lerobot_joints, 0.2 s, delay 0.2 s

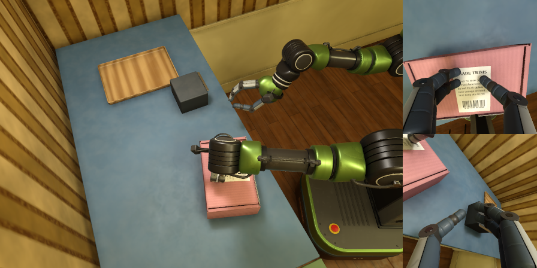R joints -8 2 104 16 -77 23, 643 -122 149, 90 5 -43, 40 -46 79, 14, tips 0 -16 145, 12 15 146, -12 15 147. L joints -5 40 50 39 -88 85, 703 96 95, 8 1 -100, -13 -99 -2, 33, tips 0 26 146, 12 -25 147, -12 -24 147. Torso joints 638. Base. Camera 726 470 921, 3 -52 -86, -100 -1 -3
{"right_j1.pos": -8.2, "right_j2.pos": 1.9, "right_j3.pos": 103.7, "right_j4.pos": 15.9, "right_j5.pos": -76.6, "right_j6.pos": 23.4, "right_grip.pos": 11, "right_thumb_x.pos": 0.0, "right_thumb_y.pos": -15.8, "right_thumb_z.pos": 145.1, "right_index_x.pos": 11.5, "right_index_y.pos": 14.9, "right_index_z.pos": 146.5, "right_middle_x.pos": -11.5, "right_middle_y.pos": 14.7, "right_middle_z.pos": 146.5, "left_j1.pos": -5.2, "left_j2.pos": 40.1, "left_j3.pos": 50.1, "left_j4.pos": 39.2, "left_j5.pos": -88.0, "left_j6.pos": 85.2, "left_grip.pos": 27, "left_thumb_x.pos": 0.0, "left_thumb_y.pos": 26.2, "left_thumb_z.pos": 145.6, "left_index_x.pos": 11.5, "left_index_y.pos": -24.9, "left_index_z.pos": 146.5, "left_middle_x.pos": -11.5, "left_middle_y.pos": -23.8, "left_middle_z.pos": 146.6, "t1.pos": 638.4, "forward.pos": 0.0, "left.pos": 0.0, "turn_left.pos": 0.0}

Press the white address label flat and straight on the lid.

{"right_j1.pos": -8.0, "right_j2.pos": 2.1, "right_j3.pos": 103.6, "right_j4.pos": 15.8, "right_j5.pos": -76.7, "right_j6.pos": 23.3, "right_grip.pos": 11, "right_thumb_x.pos": 0.0, "right_thumb_y.pos": -15.3, "right_thumb_z.pos": 145.2, "right_index_x.pos": 11.5, "right_index_y.pos": 14.8, "right_index_z.pos": 146.4, "right_middle_x.pos": -11.5, "right_middle_y.pos": 14.6, "right_middle_z.pos": 146.5, "left_j1.pos": -6.2, "left_j2.pos": 30.9, "left_j3.pos": 65.8, "left_j4.pos": 38.3, "left_j5.pos": -90.4, "left_j6.pos": 88.3, "left_grip.pos": 27, "left_thumb_x.pos": 0.0, "left_thumb_y.pos": 26.6, "left_thumb_z.pos": 145.5, "left_index_x.pos": 11.5, "left_index_y.pos": -25.3, "left_index_z.pos": 146.6, "left_middle_x.pos": -11.5, "left_middle_y.pos": -24.8, "left_middle_z.pos": 146.6, "t1.pos": 638.7, "forward.pos": -0.1, "left.pos": 0.0, "turn_left.pos": 0.0}
